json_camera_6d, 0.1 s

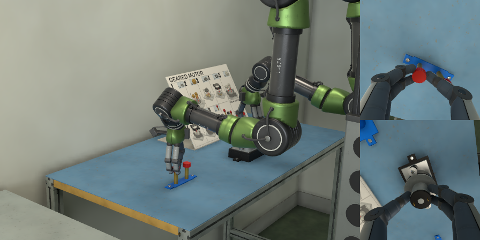R 250 24 1903, -2 96 26, 58 23 -78, 28, tips 0 -23 145, 12 22 146, -12 22 147. L -12 151 1640, -1 96 27, 32 -25 91, 16, tips 0 17 145, 12 -16 147, -12 -15 146. Base. Camera 646, 1 -96 -27
{"right": {"position": [0.250, 0.024, 1.903], "rotation": [0.811, -0.139, 0.569, 0.585, 0.226, -0.779], "gripper": 0.028, "thumb": [0.000, -0.023, 0.145], "index": [0.012, 0.022, 0.146], "middle": [-0.012, 0.022, 0.147]}, "left": {"position": [-0.012, 0.151, 1.640], "rotation": [-0.949, -0.092, 0.303, 0.316, -0.250, 0.915], "gripper": 0.016, "thumb": [0.000, 0.017, 0.145], "index": [0.012, -0.016, 0.147], "middle": [-0.012, -0.015, 0.146]}, "base": [0.000, 0.000, 0.000]}

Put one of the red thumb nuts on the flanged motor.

{"right": {"position": [0.250, 0.023, 1.903], "rotation": [0.811, -0.139, 0.569, 0.585, 0.225, -0.779], "gripper": 0.013, "thumb": [0.000, -0.010, 0.141], "index": [0.012, 0.012, 0.143], "middle": [-0.012, 0.013, 0.144]}, "left": {"position": [-0.011, 0.143, 1.638], "rotation": [-0.949, -0.092, 0.303, 0.316, -0.251, 0.915], "gripper": 0.000, "thumb": [0.000, 0.005, 0.140], "index": [0.012, -0.006, 0.143], "middle": [-0.012, -0.006, 0.143]}, "base": [0.000, 0.000, 0.000]}
